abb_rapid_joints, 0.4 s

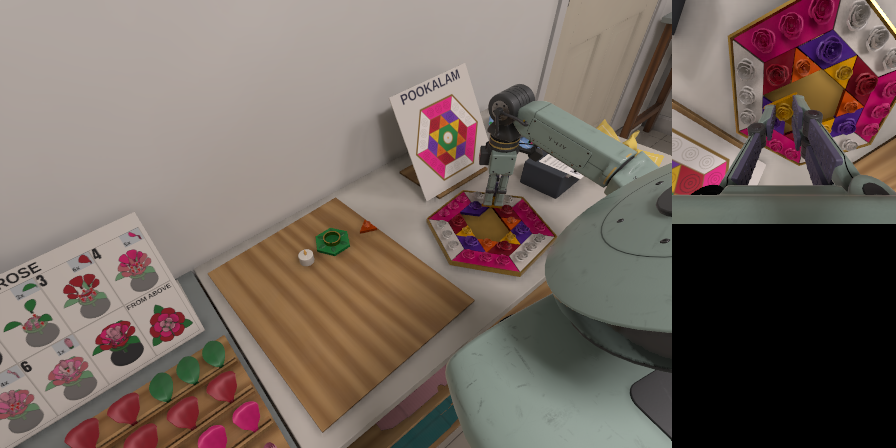R joints 85 110 -78 91 -70 100 138, 642 -300 78, 0 0 -100, -80 61 0, 21. Torso joints 461. Base. Camera 66 314 761, 69 -23 -68, -41 -90 -12
MoveAbsJ [84.8,109.6,-78.4,91.5,-69.6,100.5,137.9], vmax, fine, tool0;
g_MoveTo 20.8;
Set_torso [461.2];
Set_base [0.0,0.0,0.0];

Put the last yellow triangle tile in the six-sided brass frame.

MoveAbsJ [84.8,108.1,-80.0,92.4,-71.5,98.8,139.5], vmax, fine, tool0;
g_MoveTo 0.0;
